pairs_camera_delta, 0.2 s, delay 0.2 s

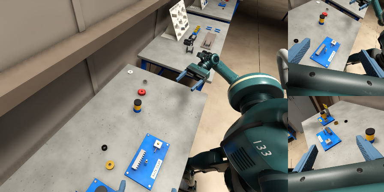R 209 -62 763, -74 63 -23, -63 -54 56, 87. L 9 223 354, 14 -34 93, 99 9 -11, 110. Base. Camera 736, 7 -67 -74

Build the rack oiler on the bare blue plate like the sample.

R: position x=-78 y=+60 z=-19 rotation rx=+4.4 ry=-0.5 rz=-4.5 grip=-29 | L: position x=+0 y=+0 z=+0 | base forward=+0 left=+0 turn_left=+0.0
